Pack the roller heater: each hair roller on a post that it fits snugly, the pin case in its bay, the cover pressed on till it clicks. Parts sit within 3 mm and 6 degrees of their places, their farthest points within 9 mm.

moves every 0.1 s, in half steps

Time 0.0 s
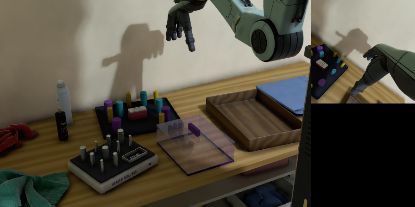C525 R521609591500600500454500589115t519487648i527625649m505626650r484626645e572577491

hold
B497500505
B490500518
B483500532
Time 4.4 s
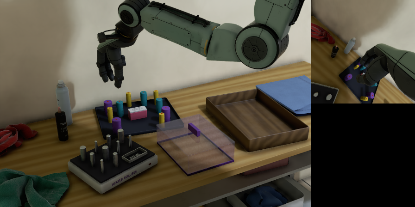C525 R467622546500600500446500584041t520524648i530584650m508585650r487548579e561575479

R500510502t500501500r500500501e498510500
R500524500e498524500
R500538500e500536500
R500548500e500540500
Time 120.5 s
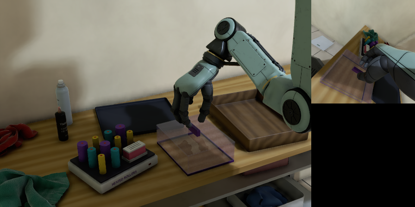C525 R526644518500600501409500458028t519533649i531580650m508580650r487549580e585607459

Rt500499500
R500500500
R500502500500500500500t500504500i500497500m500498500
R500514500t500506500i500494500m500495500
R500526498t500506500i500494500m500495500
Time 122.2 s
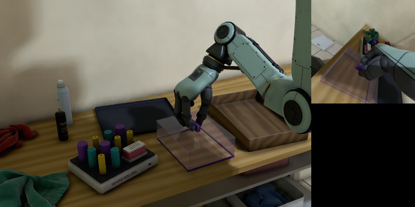C525 R526645518500600501409500459006t519543649i530569650m508569649r487549574e585606458

R484414495500526500500r500501497
R472420492500532500500
R461436490500536500500r500501497
R451452487500536500500
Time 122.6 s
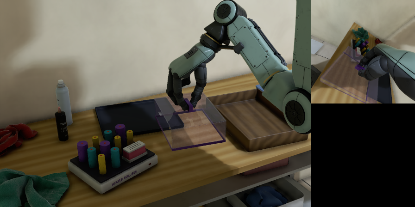C525 R521628516501600501402501481006t519543649i530569650m508569649r486550570e586606458

R447462485500534500500
R445472483500534502500r500501498
R443480482500536502500
R443488482500536502500
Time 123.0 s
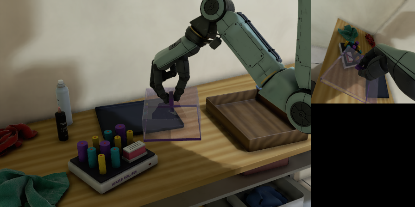C525 R509622512502600500400501508006t519543649i530569650m508569649r486551568e588606459

R443490484500536502500
R441494484500536500500
R441498484500534500500
R439498484500534502500
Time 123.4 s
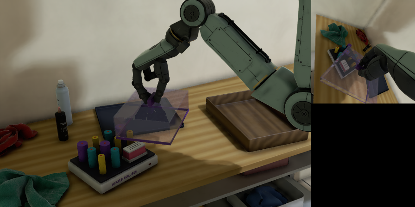C525 R496621509502600500406502535006t519543649i530569650m508569649r486551567e587607463

R439498482500536502500
R437500482502536502500
R433502480502534500500
R427506480500534500500
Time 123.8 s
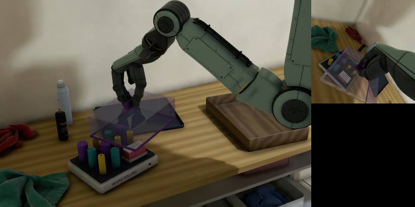C525 R482621505502600500419501559006t519543649i530569650m508569649r486551567e578607467

R425510479500534502500
R441518482500526500500
R461522488500518500500
R482514495
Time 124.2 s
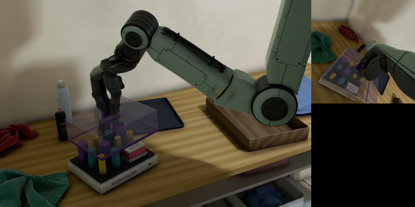C525 R469625501502600500433502574006t519544649i530569650m508569649r486551567e567606469

R496502500500502502500
hold
hold
R500524498
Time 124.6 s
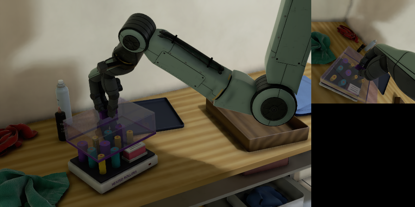C525 R468626501502600500433501575006t519544649i530569650m508569649r486551567e567606468

R500552498500500502500
R502562500
R502560500
R502542500
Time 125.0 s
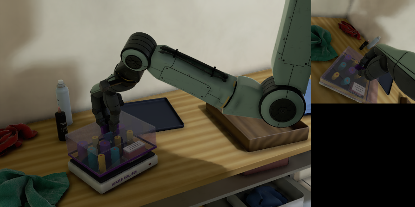C525 R468638501501600500434501575006t519544649i530569650m508569649r486551567e572606468

R500524500
R500512500
R500508500
R500504500
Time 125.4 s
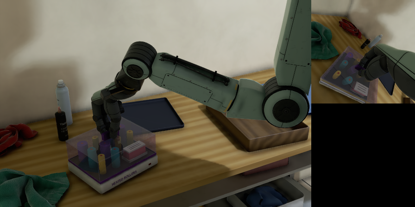C525 R468642501501600500433501575006t519543649i530568650m508569649r486551567e573606467

R500504500
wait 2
R500512500
R500520500
R500526500
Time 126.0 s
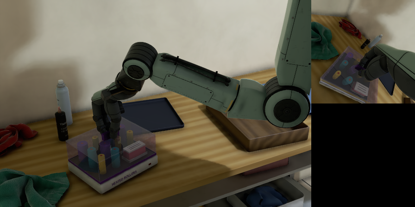C525 R468642500500600500434500575006t519543649i530568650m508569649r486551567e573606467

R500532500
R500534500
hold
R500532500502500498500
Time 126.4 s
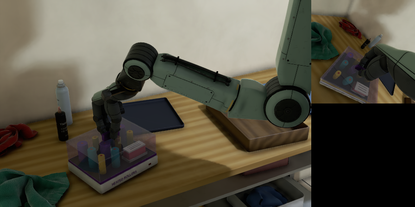C525 R468642500500600500434500575006t519543649i530568650m508569649r486551567e573606467

hold
hold
R500518500t503519493i499490496m500492496
R500504500t501507498i500497499m500497499
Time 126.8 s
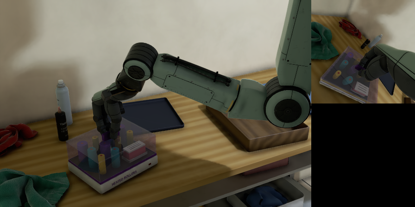C525 R468642500500600500434500575006t519543648i530568650m508569649r486551567e573607467

R498500500t500499500i500501500m500501500
R500496498
R500480498i499501500m500501500
R500458500t500500499i499501500m500501500
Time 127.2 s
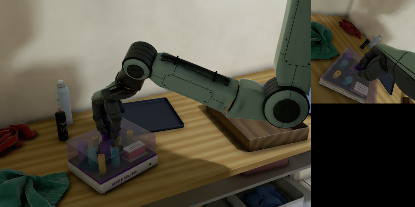C525 R468642500501600500434500575010t519541649i531570650m508571650r486551567e573607467

R500434500t500497500i500503500m500503500
R506418498t500493500i500507500m500507500r500499503
R518414493t500491500i501510500m500510500r500498507
R531418490t501490500i500511500m500511500r500498509
